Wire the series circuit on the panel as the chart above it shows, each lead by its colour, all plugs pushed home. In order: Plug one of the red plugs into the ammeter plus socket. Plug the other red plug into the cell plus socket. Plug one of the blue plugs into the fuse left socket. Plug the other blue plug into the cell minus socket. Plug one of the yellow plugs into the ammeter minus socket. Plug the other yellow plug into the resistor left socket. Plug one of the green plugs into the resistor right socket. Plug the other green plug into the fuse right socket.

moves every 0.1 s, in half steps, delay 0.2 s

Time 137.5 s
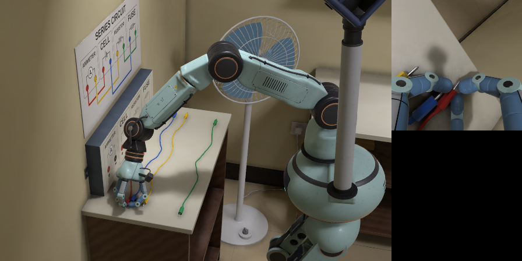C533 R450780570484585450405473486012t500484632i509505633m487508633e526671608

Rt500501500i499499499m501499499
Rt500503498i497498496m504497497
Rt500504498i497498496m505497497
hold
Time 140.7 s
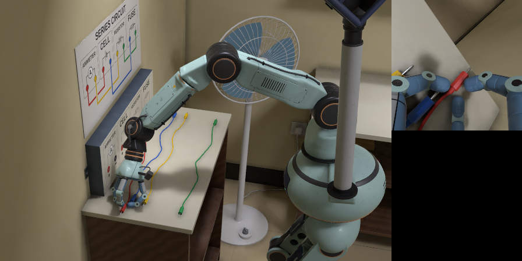C533 R449780569482579441405470488022t500481632i517510632m484511632e525673611

R500504500i496497500m504496500
R499494499t500504500i495497500m504496500
R499482499t500504500m504496500
R500474500t500505500i496497500m504497500
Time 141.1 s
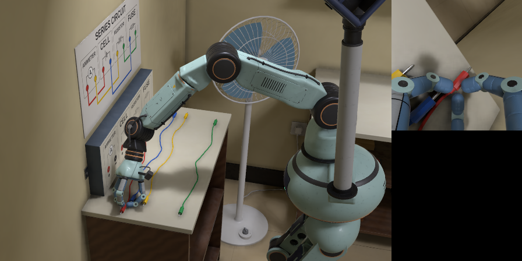C533 R449780569482579441405470488013t500486633i513507633m488508633e525673611

R501472499t500505500i495497500m505497500
R500472500t500505500i495497500m505497500
R500474500t500505500i495497500m505497500
R500484500t500503498i496498497m504498497
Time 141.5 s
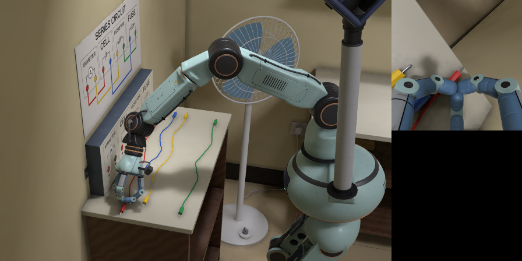C533 R449774569482579441406470488001t500492633i508504633m493504633e526669611

R500494500t500506496i492496494m508495494
Ri493496494
Rt500504498i495497497m505497497
hold
Rt500500498i499499497m501499497
